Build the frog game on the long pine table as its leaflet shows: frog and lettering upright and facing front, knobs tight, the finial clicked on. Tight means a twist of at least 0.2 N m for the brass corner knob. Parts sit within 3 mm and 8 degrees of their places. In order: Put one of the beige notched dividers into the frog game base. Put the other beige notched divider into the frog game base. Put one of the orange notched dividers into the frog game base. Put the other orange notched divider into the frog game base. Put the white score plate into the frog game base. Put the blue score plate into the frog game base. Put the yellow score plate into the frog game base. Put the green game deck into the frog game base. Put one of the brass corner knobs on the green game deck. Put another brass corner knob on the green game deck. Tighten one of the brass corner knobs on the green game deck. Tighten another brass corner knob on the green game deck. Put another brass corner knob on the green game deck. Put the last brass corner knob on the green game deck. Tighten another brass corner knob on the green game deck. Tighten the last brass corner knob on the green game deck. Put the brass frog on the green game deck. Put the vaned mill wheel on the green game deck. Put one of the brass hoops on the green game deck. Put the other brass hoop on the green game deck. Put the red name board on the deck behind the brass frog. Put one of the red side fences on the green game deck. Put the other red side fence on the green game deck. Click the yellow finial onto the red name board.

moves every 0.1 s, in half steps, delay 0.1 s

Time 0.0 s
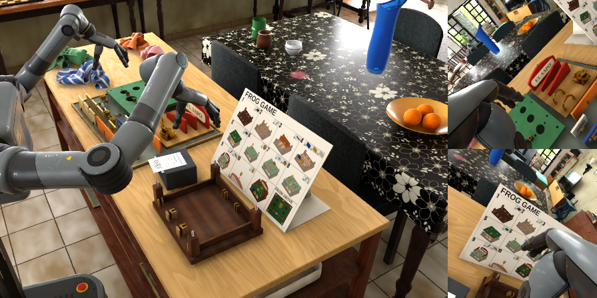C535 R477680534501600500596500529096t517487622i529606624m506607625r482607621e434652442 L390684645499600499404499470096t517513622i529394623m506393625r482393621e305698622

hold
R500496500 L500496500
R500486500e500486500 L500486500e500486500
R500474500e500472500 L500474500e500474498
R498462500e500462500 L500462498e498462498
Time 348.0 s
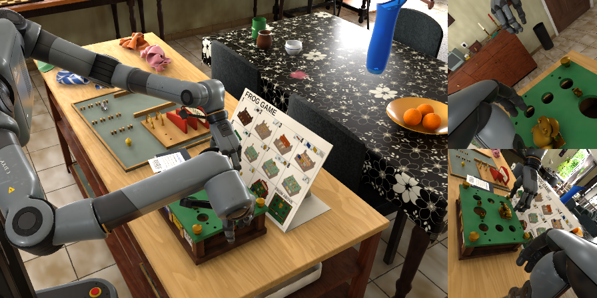C535 R504687430501600500529500596034t516522623i526571624m506571624r487540567e412649395 L497701505500600501450499586061t517492624i527415625m506415624r487459566e407653565

hold
hold
L493486511500496500500t500497500i500501500m500502500
L482474523500494500500t500492500i499507500m500508500
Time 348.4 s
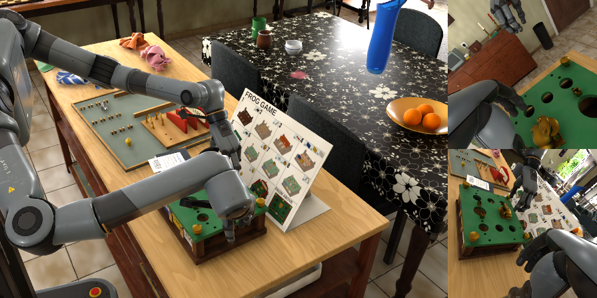C535 R504687430501600500529500596034t516522623i526571624m506571624r487540567e412649395 L497701505500600501449499586061t517492624i527415625m506415624r487459566e406654566

L461480549500488500500t500488500i499511500m500512500
L441494572500482502500t500488500i499511500m500511500
L432500585498480502500t500497500i500501500m500501500
L432500587498478500500t501491499i500504499m500503499r500500498
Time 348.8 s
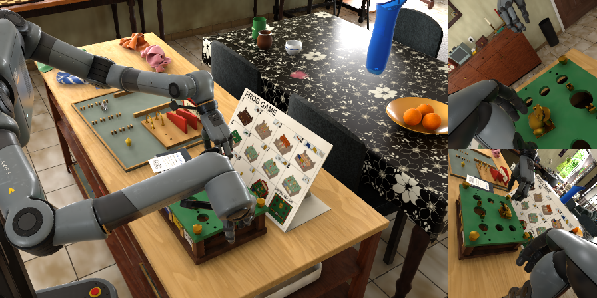C535 R504687430501600500529500596034t516522623i526571624m506571624r487540567e412649395 L487698517499600501440499580038t517480624i526426625m506426624r487459566e395662582

L434502583500478500500t500499500i500503500m500502500r500500501
L434502583500480502500t500498500m500503500r500500501
L432502583500480502500t500492498i499507499m500506499r500500499
L432502583500478502500t500501500i500501500m500501500r500501500
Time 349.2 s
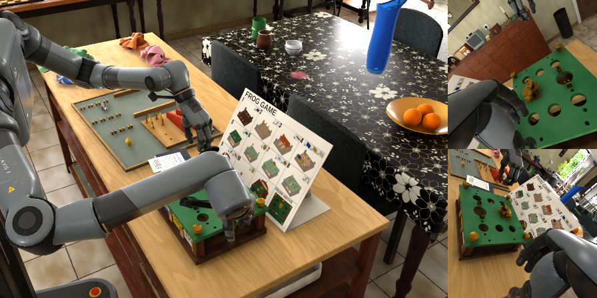C535 R504687430501600500529500596034t516522623i526571624m506571624r487540567e413649395 L473698536500600500428500569033t517478623i526429625m506428624r487459567e376668596

L434502585500478502500i500499500
L434502585500480502500t500505501m500498501r500500501
L432502585500480502500
L432500585500478502500
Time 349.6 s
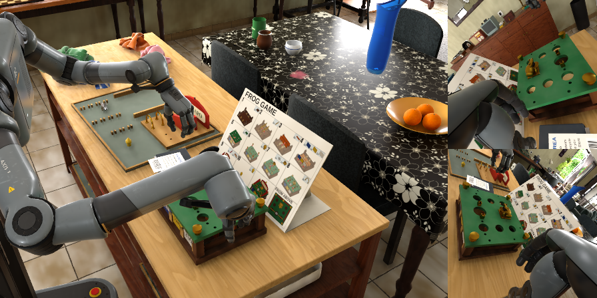C535 R504687430501600500529500596034t516522623i526571624m506571624r487540567e413649395 L460698552500600500419500558032t517478623i526429625m506429624r487460566e362669603

L434500583500478502500
L434502583502478502500e407488516
L434502583502480502500
L434502583500480502500
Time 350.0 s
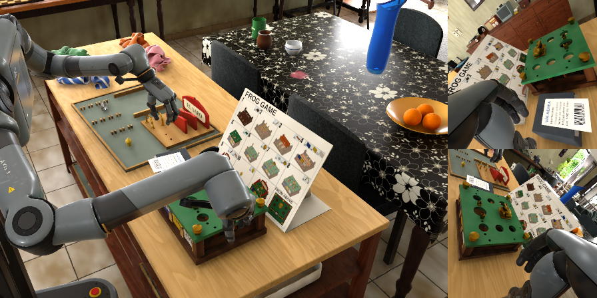C535 R504687430501600500529500596034t516522623i526571624m506571624r487540567e412649395 L443698573499600500409499542033t517478623i526429625m506429625r487460567e335665610

L434502583500478500500
L434502583500478500500
L434500583500480502500
L434500583500480502500
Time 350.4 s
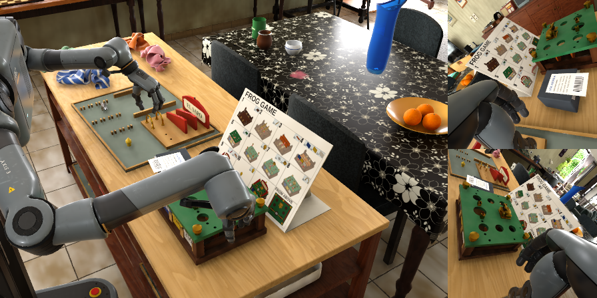C535 R504687430501600500529500596034t516522623i526571624m506571624r487540567e413649395 L429698592500600499404500527033t517478623i526429625m506429625r487460567e316659609

L434502583502478500500
L434502583502478500500e436486468
L434500583500478502500
L436500583500478502500
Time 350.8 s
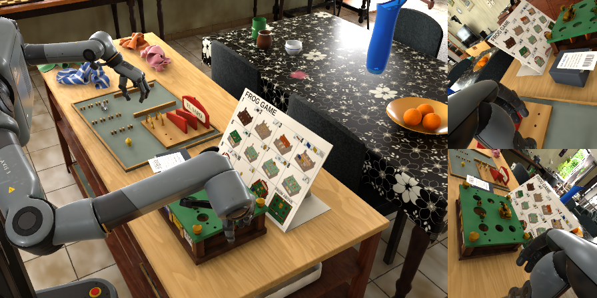C535 R504687430501600500529500596034t516522623i526571624m506571624r487540567e412649395 L416698608500600499401500513033t517478623i526429625m506429625r487460567e303655605

L436502583500480502500
L434502583500480500500
L434502583502478500500
L432502583502478502500
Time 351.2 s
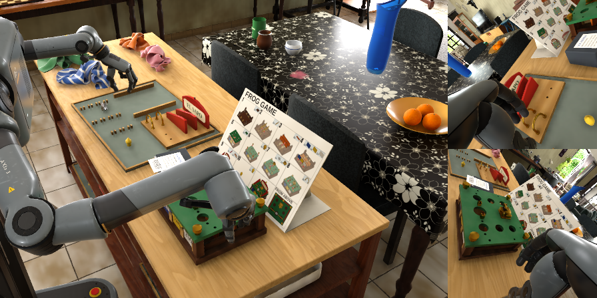C535 R504687430501600500529500596034t516522623i526571624m506571624r487540567e412649395 L402699627500600499400500496033t517478623i526429625m506429625r487460567e293653598

L433502581500480502500
L437504581500480500500
L439512578500480500500
L441520574500480500500
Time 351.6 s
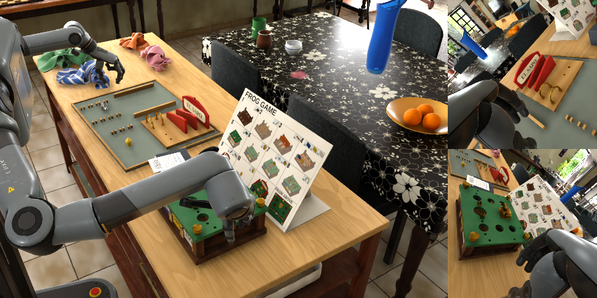C535 R504687430501600500529500596034t516522623i526571624m506571624r487540567e412649395 L386700647500600499402500478033t517478623i526429625m506429625r487460567e288651594

L444532566502482502500
L450542560502484502500
L461552549500488500500
L469562540500490500500
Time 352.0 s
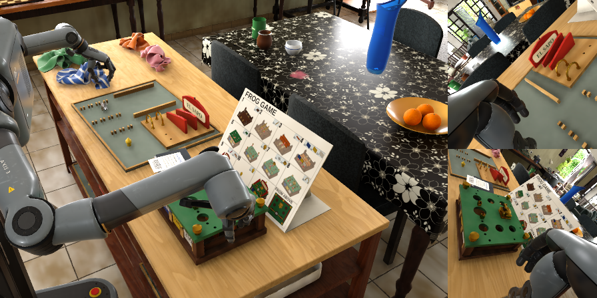C535 R504687430501600500529500596034t516522623i526571624m506571624r487540567e412649395 L374707662500600499406499466033t517478623i526429625m506429625r487460567e289653593

L476566530502492500500
L483568519502494500500
L489568511
L494564506
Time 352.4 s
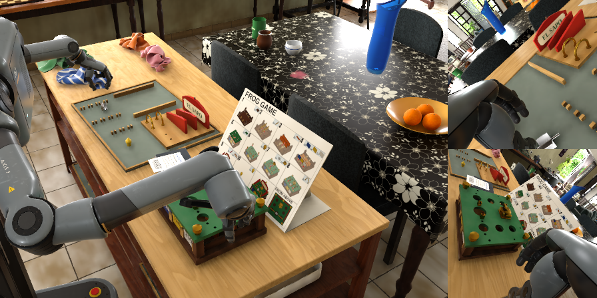C535 R504687430501600500529500596034t516522623i526571624m506571624r487540567e412649395 L370721667500600499408500461033t517478623i526429625m506429625r487460567e291657592

L498556504
L498544502500498500500
L498524500
L500506500
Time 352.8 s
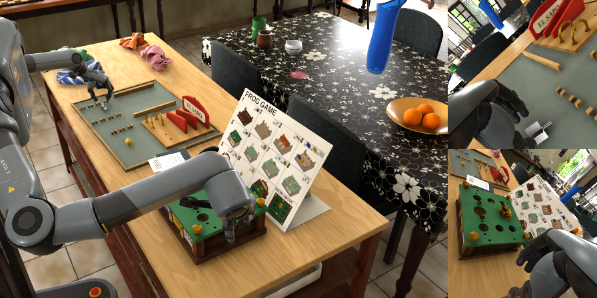C535 R504687430501600500529500596034t516522623i526571624m506571624r487540567e412649395 L369734668500600499408500460033t517478623i526429625m506429625r487460567e295661592

L500500498
hold
L500502500
L502516502500502502500
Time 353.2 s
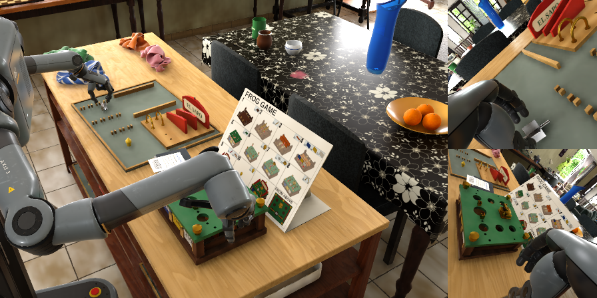C535 R504687430501600500529500596034t516522623i526571624m506571624r487540567e412649395 L369734668500600499408500460033t517478623i526429625m506429625r487460567e295662592

L504530502
L504534502500502500500
L502532500
L498520498
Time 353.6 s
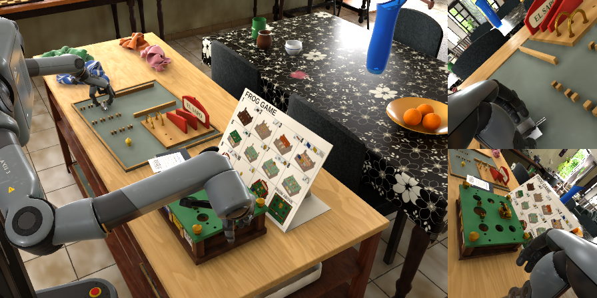C535 R504687430501600500529500596034t516522623i526571624m506571624r487540567e412649395 L370739668499600499408499462033t517478623i526429625m506429625r487460567e298663593

L500506500
L500500500
hold
Lt500497500i500503500m500503500
Lt500494500i500505500m500505500
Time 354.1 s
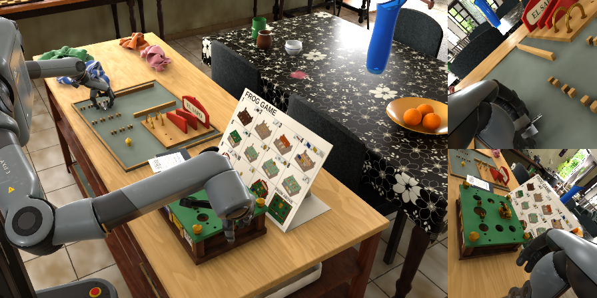C535 R504687430501600500529500596034t516522623i526571624m506571624r487540567e412649395 L369742668499600499408499462033t517478623i526429625m506429625r487460567e299664593

Li500505500m500505500
Lt500496500i500505500m500505500
Lt500497500i500505500m500505500
Lt500497500i499505500m500505500
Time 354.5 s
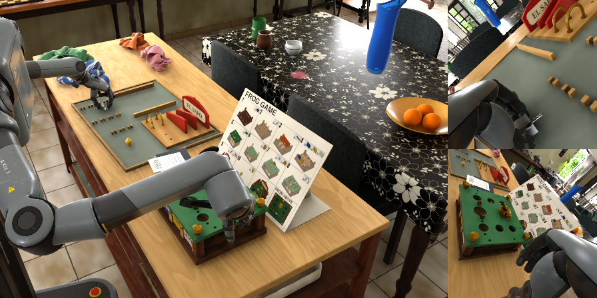C535 R504687430501600500529500596034t516522623i526571624m506571624r487540567e412649395 L369742668499600499408499462022t517473623i525434625m506434625r487460567e299664593

Lt500496500i499505500m500505500
Lt500496500i499506500m500505500
Lt500496500i499506500m500499500
Lt500499500i500501500m500501500
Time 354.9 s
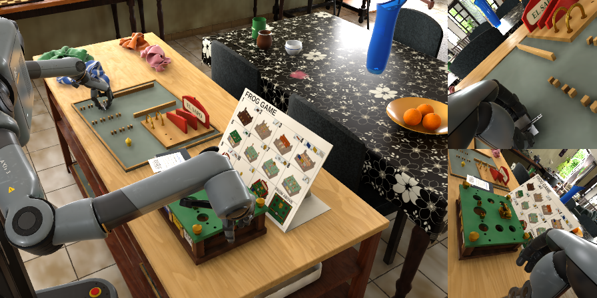C535 R504687430501600500529500596034t516522623i526571624m506571624r487540567e412649395 L369742668499600499408499462012t517469624i525441625m506440625r487460567e299664593

Lt500495499i500502499m500502499r500500499
Lt501492497i500503498m500504498r500500497
Li500504498
Lt501492498i500505499m500505499r500500497
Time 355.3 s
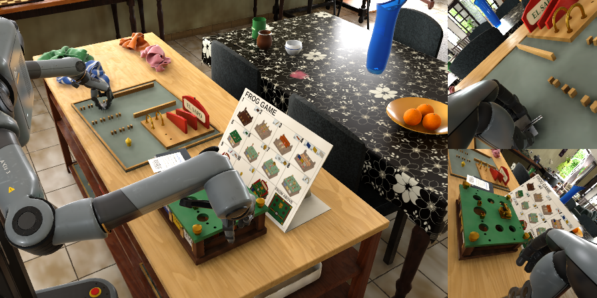C535 R504687430501600500529500596034t516522623i526571624m506571624r487540567e412649395 L369742668499600499408499462010t517467623i525441625m506441624r487460565e299664593

Lr500500497
Lr500500497
Li500505498m500503499r500500497
L500498500
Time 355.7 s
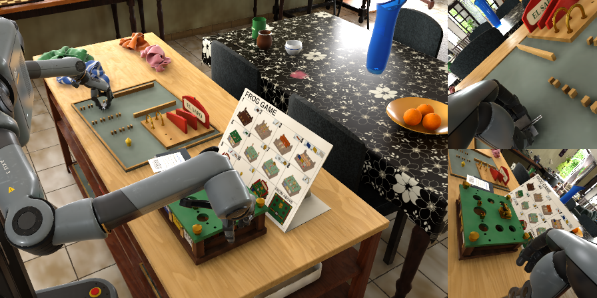C535 R504687430501600500529500596034t516522623i526571624m506571624r487540567e412649395 L370742668500600499408499462010t517468623i525441625m506442625r487460561e299664593

L500482500r500499497
L500460500
L500434500
L500414498r500499498
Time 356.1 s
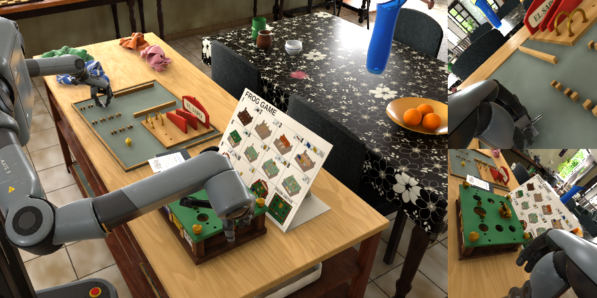C535 R504687431501600500529500596034t516522623i526571624m506571624r487540567e412649395 L370738668500600499408499462009t517467623i525442625m506442625r487459558e297663593

L506400496
L513400487
L532414470500500500500
L551432450
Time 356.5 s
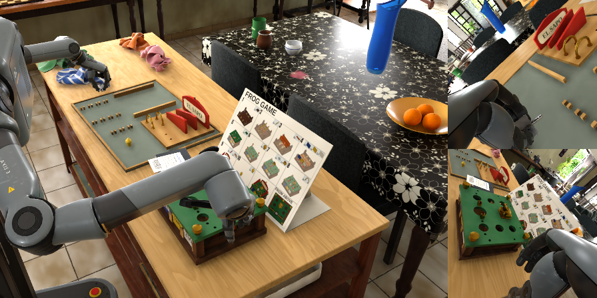C535 R504687430501600500529500596034t516522623i526571624m506571624r487540567e413649395 L372715666499600500408499462009t517467623i525442625m506442625r487458556e290655593

L564452435500498500500
L571472427
L573484425
L573492425498498498500
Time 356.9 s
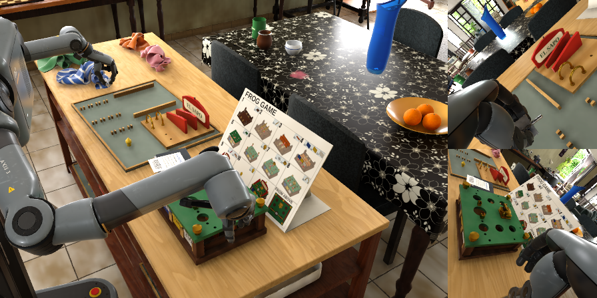C535 R504687430501600500529500596034t516522623i526571624m506571624r487540567e412649395 L386705651499600500408499461009t517467623i525442625m506442625r487458556e291657592

L575496425
L575498425500498500500
L575500425
L575500423
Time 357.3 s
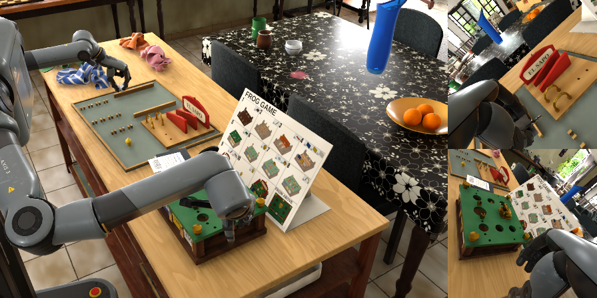C535 R504687430501600500529500596034t516522623i526571624m506571624r487540567e412649395 L402704635499600500409499459009t517467623i525442625m506442625r487458556e298663593

L573500421500498498500
L571500421
L569500419
L566500417498498500500
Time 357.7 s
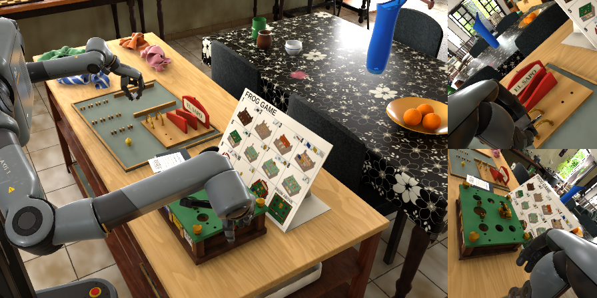C535 R504687430501600500529500596034t516522623i526571624m506571624r487540567e412649395 L418704617500600500409500458009t517467623i525442625m506442625r487458556e309671593

L564500415
L562500415500498500500
L558500414
L556500410
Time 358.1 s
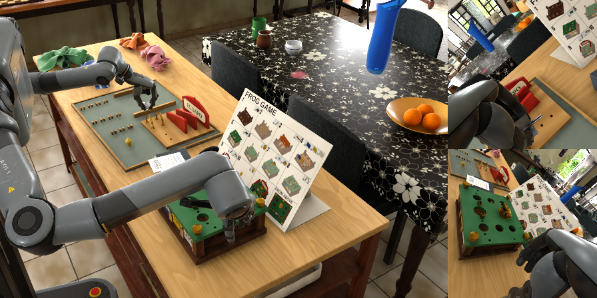C535 R504687430501600500529500596034t516522623i526571624m506571624r487540567e412649395 L432705598499600500410499456009t517467623i525442625m506442625r487458556e324679591

L554502410500498500500
L552500406
L550500406498498500500
L548500406e568516471
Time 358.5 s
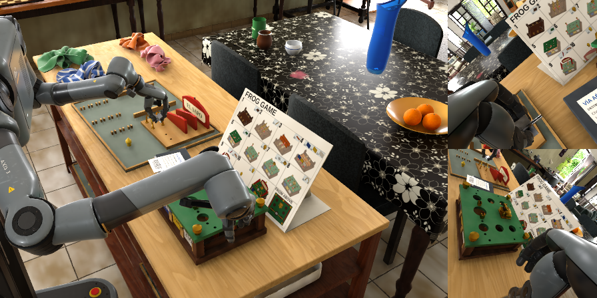C535 R504687430501600500529500596034t516522623i526571624m506571624r487540567e412649395 L444704577499600500411499455009t517467623i525442625m506442625r487458556e340684585

L543500403500498500500e568512467
L541500401e565510459
L539500401e563508454
L535500401500498500500e561504452
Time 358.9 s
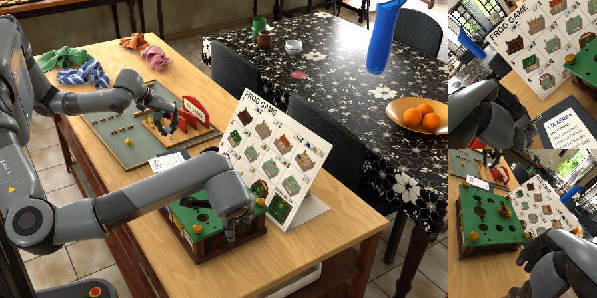C535 R504687430501600500529500596034t516522623i526571624m506571624r487540567e412649395 L453705555499600500411499454009t517467623i525442625m506442625r487458556e355686576

L533500399e559500454
L533498397498498498500e568488473
L531498398e578474493
L531498400e584466490
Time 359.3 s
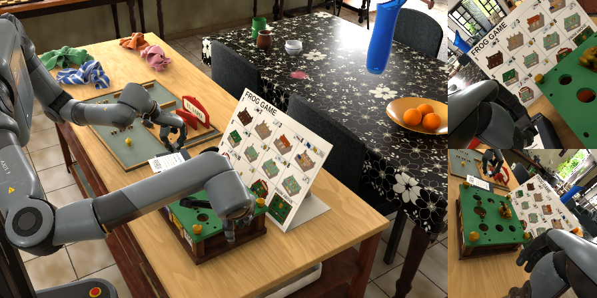C535 R504687430501600500529500596034t516522623i526571624m506571624r487540567e412649395 L459705535499600500412500453009t517467623i525442625m506442625r487458556e365685570

L531500402498498500500e574472465
L529500402e558478438
L529498398500498500500e551476428
L529500398e562462442
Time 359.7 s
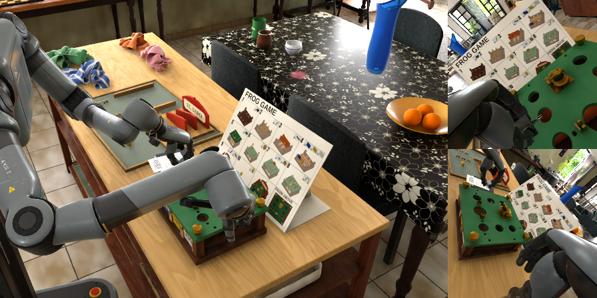C535 R504687430501600500529500596034t516522623i526571624m506571624r487540567e412649395 L467705511499600500413499451009t517467623i525442625m506442625r487458556e384678558

L528512406e565452461
L525524422e558450470
L517536455e537464485
L507540481e518482499
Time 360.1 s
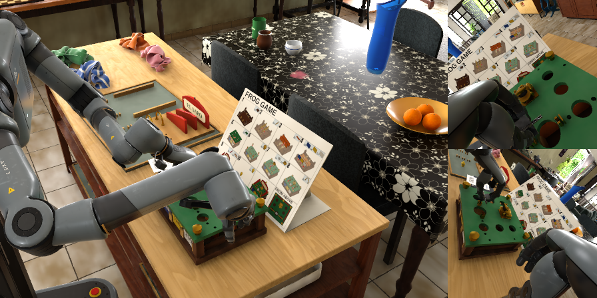C535 R504687430501600500529500596034t516522623i526571624m506571624r487540567e412649395 L472708491499600501413500450009t517467623i525442625m506442625r487458556e396668550

L500526498496498498500e506494506
Le502498506
hold
hold
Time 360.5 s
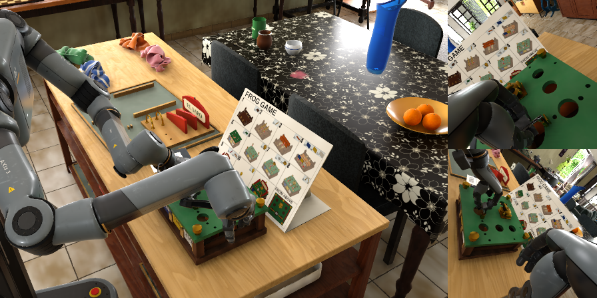C535 R504687430501600500529500596034t516522623i526571624m506571624r487540567e412649395 L473713490500600500414500449009t517467623i525442625m506442625r487458556e397667551

L500504500504500504500
L502506502508498505500e513486487
L502504502506496504500
L500500502502498502500
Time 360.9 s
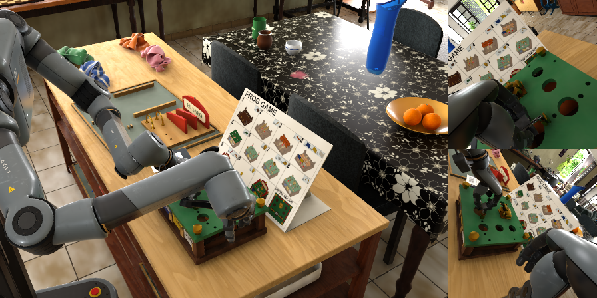C535 R504687430501600500529500596034t516522623i526571624m506571624r487540567e412649395 L473714491498600504414500449009t517467623i525442625m506442625r487458556e398665550

hold
hold
hold
hold
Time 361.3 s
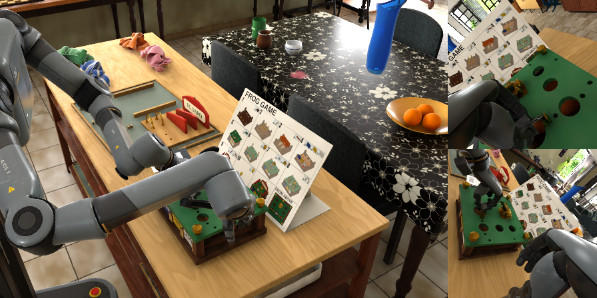C535 R504687430501600500529500596034t516522623i526571624m506571624r487540567e412649395 L473714491497600504414499448009t517467623i525442625m506442625r487458556e398665550

L500502500
L502504500e510492503
L500506500e512490505
L500506502e510490505
